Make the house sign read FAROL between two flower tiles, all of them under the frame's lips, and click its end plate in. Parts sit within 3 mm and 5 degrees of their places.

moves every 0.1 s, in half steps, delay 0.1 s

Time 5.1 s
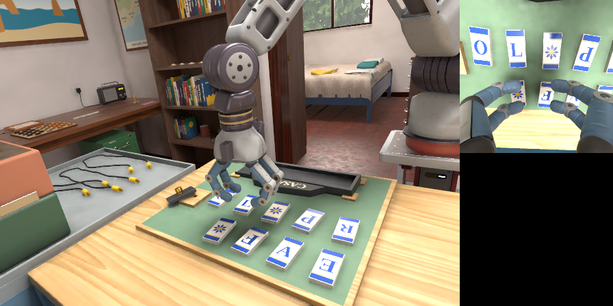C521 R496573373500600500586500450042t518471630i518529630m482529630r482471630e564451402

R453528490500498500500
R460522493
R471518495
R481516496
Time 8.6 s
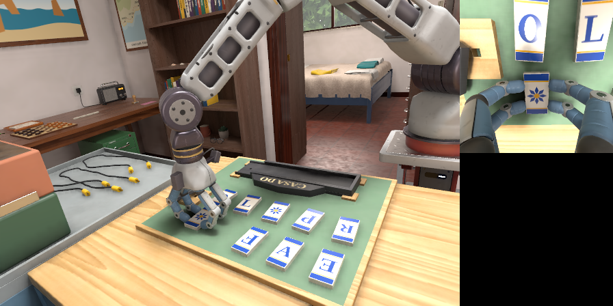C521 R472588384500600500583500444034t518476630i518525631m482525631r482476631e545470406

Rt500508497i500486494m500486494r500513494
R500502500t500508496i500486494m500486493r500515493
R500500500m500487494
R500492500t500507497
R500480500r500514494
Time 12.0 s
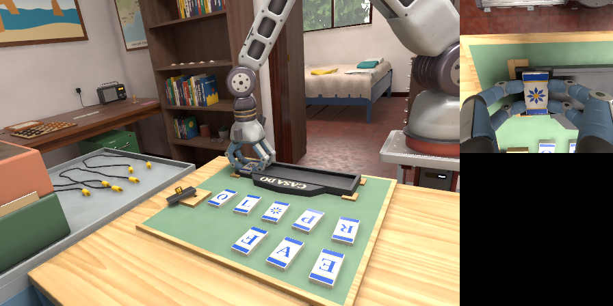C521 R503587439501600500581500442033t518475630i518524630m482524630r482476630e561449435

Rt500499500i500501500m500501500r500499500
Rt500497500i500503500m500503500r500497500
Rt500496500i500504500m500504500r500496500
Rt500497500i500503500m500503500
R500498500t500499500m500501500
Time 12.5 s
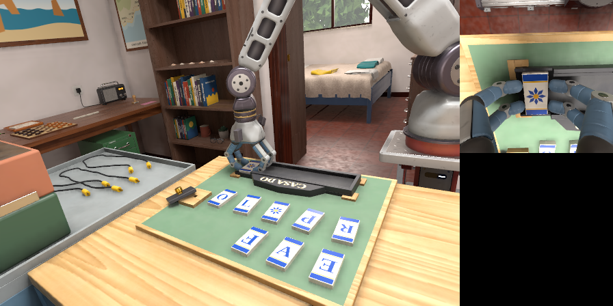C521 R503587439501600500581500442039t518472630i518527630m482527630r482473630e560449435

R500496500494500494500
R502494499490500488500
R505494497489500483500i500501500
R511492491490500485500i500501501m500501501
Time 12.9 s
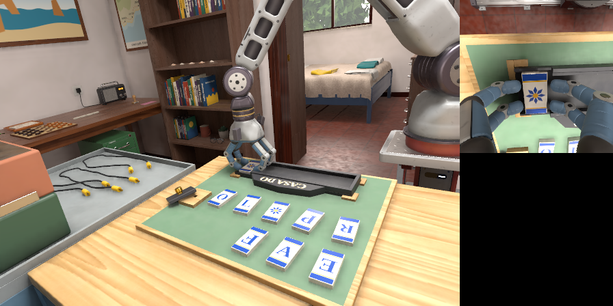C521 R504586439505600496581494442041t518471630i518528630m482528630r482471630e560450436

R522496483495500492500
R536498475498500497500
R543500470
R544500469
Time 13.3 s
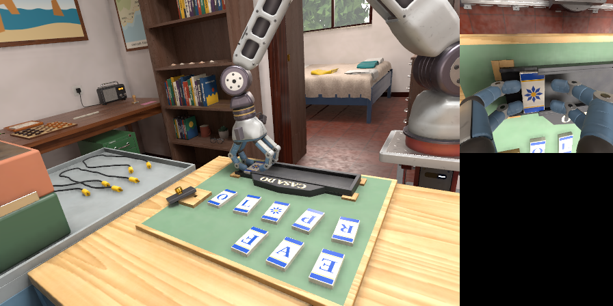C521 R509585435512599492580485442043t518471630i518529630m482529631r482471630e560449436

R543500470
R536500475
R522500483
R511500491
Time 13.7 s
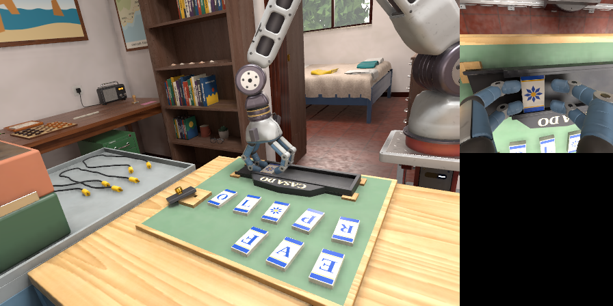C521 R518585429512599492580485442043t518471630i518529630m482529631r482471630e564446433

hold
hold
hold
R500492500
R500484500
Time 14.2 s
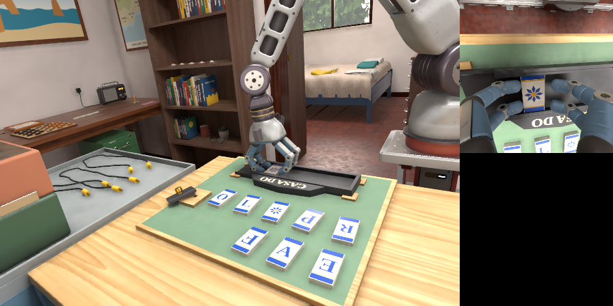C521 R519585428512599492580485442043t518471630i518529630m482529631r482471630e565445432

R499474498501500502500
R497470492
R493472474502500503500
R485480450502500503500
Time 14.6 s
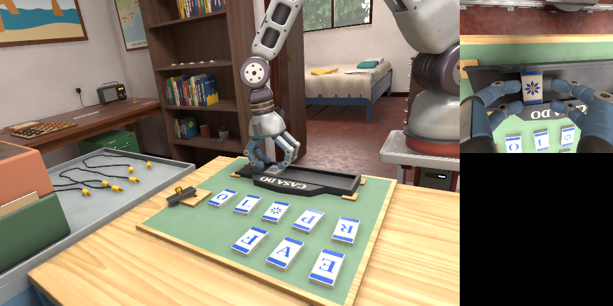C521 R519579427511599492580486442043t518471630i518529630m482529631r482471630e570442430

R476488425503502505500
R470496405503502505500
R465500394503502505500
R466500391503502505500
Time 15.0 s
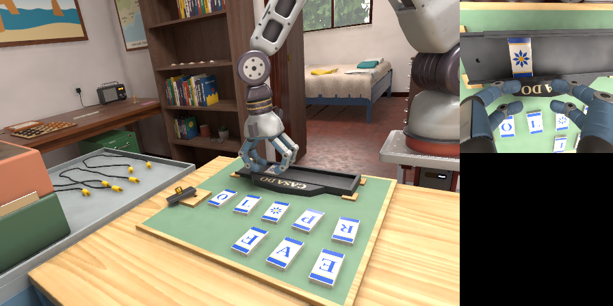C521 R513577409508600495580491441043t518471630i518529630m482529631r482471630e569443420

R466502391503502505500
R466502391503500505500
R466506391502500506500
R466510391502502506500
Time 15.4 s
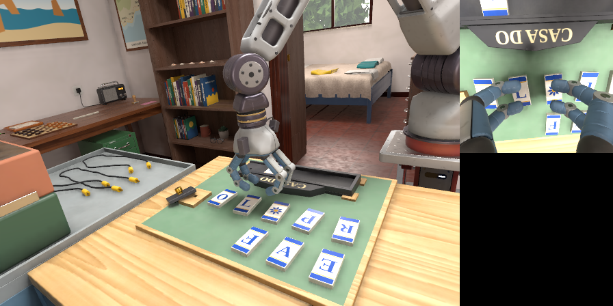C521 R506577389505600498580495440043t518471630i518529630m482529631r482471630e566447410

R469516399502502503500
R472520409502502503500
R478520433
R487520458499500503500
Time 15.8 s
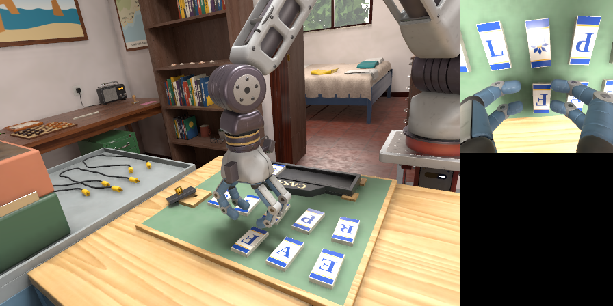C521 R498581365501600500579500439043t518471630i518529630m482529631r482471630e561457395

R493514481
R498508494
hold
hold
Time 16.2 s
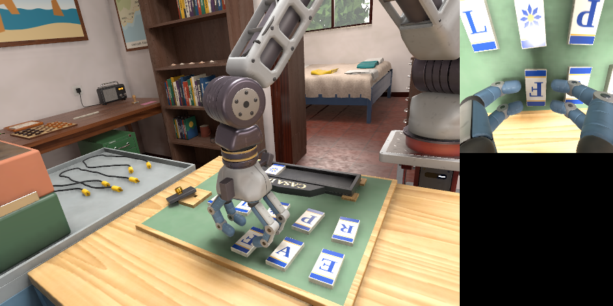C521 R497584361500600500579500439043t518471630i518529630m482529631r482471630e560458394

hold
R498500501500502500500
R498502501
R498508501500502500500
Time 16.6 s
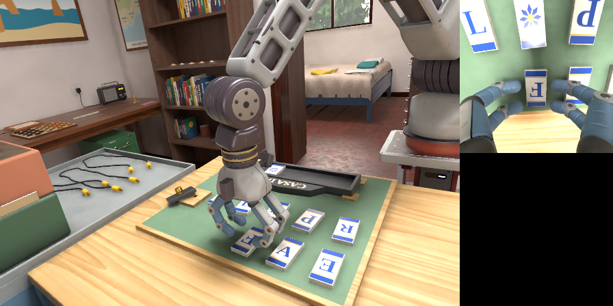C521 R497584361500600500579500438043t518471630i518529630m482529631r482471630e560459394

R499512503500502500500
R499516503
R498516501t500502500i500498500m500498500r500501500
R500514500t500505500i500495500m500495500r500505500
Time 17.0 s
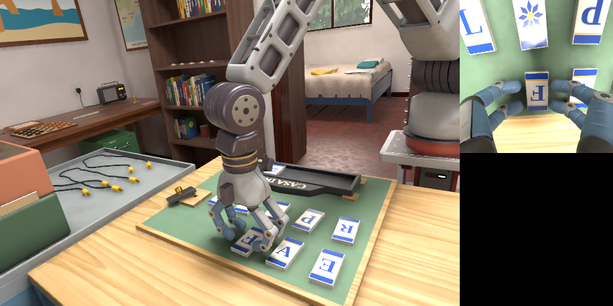C521 R497587361500600500578500438042t518471630i518529630m482529631r482471630e558460393

R500510500
R500506500i500495500m500495500r500505500
Rt500502500i500501500m500501500r500505500
R500502500t500498500i500499500m500499500r500501500
Rt500501499i500493497m500493497r500505497
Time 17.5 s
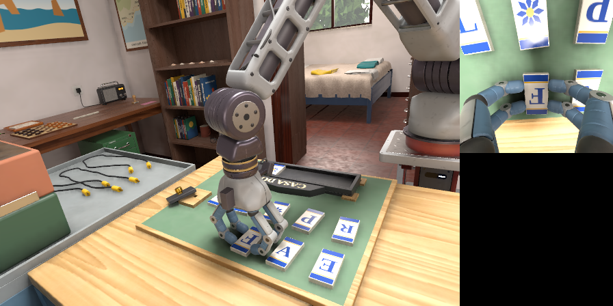C521 R497588361500600500578500438034t518476630i518525631m482525631r482476631e558461393

Rt500505498i500487495m500487495r500511495
Rt500508497i500485494m500485494r500514494
R500500500i500487495
R500492500i500488495
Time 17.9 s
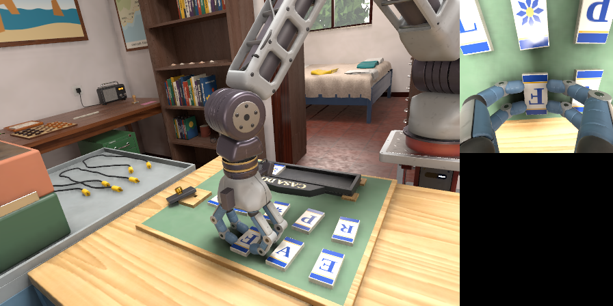C521 R497588361500600500578500438031t518476630i518522629m482522630r482476630e558461393

R500482500
R499468503r500514494
R500460507
R502458525
